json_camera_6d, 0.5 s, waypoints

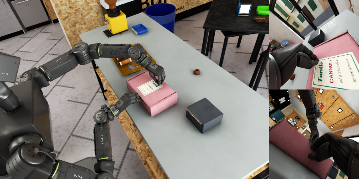R 6 49 1029, 81 -3 59, 31 -83 -47, 16, tips 13 25 105, 18 54 106, 3 53 105, -10 54 102, -23 56 92. L 124 -32 1032, 29 76 59, -77 -18 61, 0, tips 12 -38 103, 18 -43 106, 4 -41 105, -11 -43 102, -23 -44 91. Base. Camera 812, -13 -70 -70
{"right": {"position": [0.006, 0.049, 1.029], "rotation": [-0.505, -0.560, 0.657, 0.311, -0.828, -0.467], "gripper": 0.016, "thumb": [0.013, 0.025, 0.105], "index": [0.018, 0.054, 0.106], "middle": [0.003, 0.053, 0.105], "ring": [-0.010, 0.054, 0.102], "little": [-0.023, 0.056, 0.092]}, "left": {"position": [0.124, -0.032, 1.032], "rotation": [-0.564, 0.629, -0.535, -0.774, -0.177, 0.608], "gripper": 0.000, "thumb": [0.012, -0.038, 0.103], "index": [0.018, -0.043, 0.106], "middle": [0.004, -0.041, 0.105], "ring": [-0.011, -0.043, 0.102], "little": [-0.023, -0.044, 0.091]}, "base": [0.000, 0.000, 0.000]}

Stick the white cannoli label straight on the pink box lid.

{"right": {"position": [0.005, 0.048, 1.029], "rotation": [-0.506, -0.559, 0.657, 0.310, -0.828, -0.466], "gripper": 0.016, "thumb": [0.012, 0.024, 0.105], "index": [0.018, 0.054, 0.106], "middle": [0.003, 0.053, 0.105], "ring": [-0.010, 0.054, 0.102], "little": [-0.023, 0.056, 0.092]}, "left": {"position": [0.116, -0.020, 1.035], "rotation": [-0.561, 0.635, -0.531, -0.774, -0.174, 0.609], "gripper": 0.000, "thumb": [0.013, -0.046, 0.100], "index": [0.017, -0.036, 0.103], "middle": [0.004, -0.039, 0.104], "ring": [-0.011, -0.043, 0.102], "little": [-0.023, -0.044, 0.091]}, "base": [0.000, 0.000, 0.000]}
